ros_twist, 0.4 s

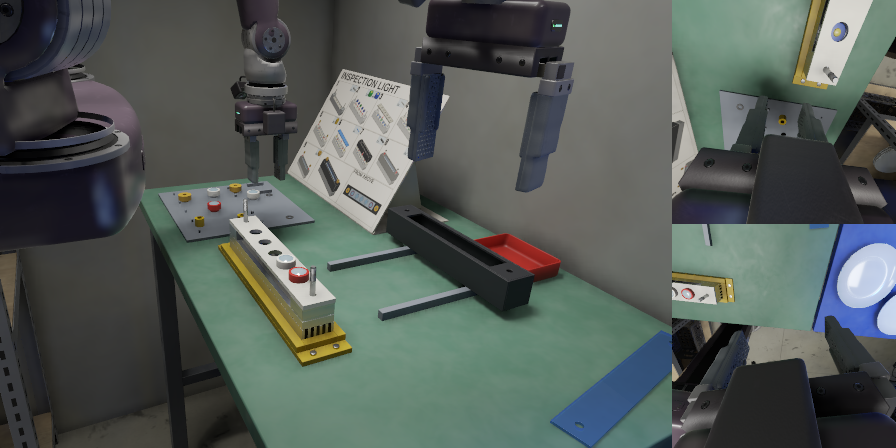R 381 -326 293, 0 1 -100, 31 -95 0, 94. L 382 175 129, 0 -1 -100, -100 -2 0, 39. Base. Camera 81 -643 405, 44 81 -39, 89 -46 5

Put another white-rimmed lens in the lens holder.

right_twist: {linear: {x: 0.000, y: 0.001, z: 0.000}, angular: {x: 0.00, y: 0.00, z: 0.00}}
right_gripper: {position: 0.094}
left_twist: {linear: {x: 0.054, y: 0.230, z: -0.002}, angular: {x: 0.00, y: 0.00, z: 0.00}}
left_gripper: {position: 0.039}
cmd_vel: {linear: {x: 0.000, y: 0.000}, angular: {z: 0.000}}
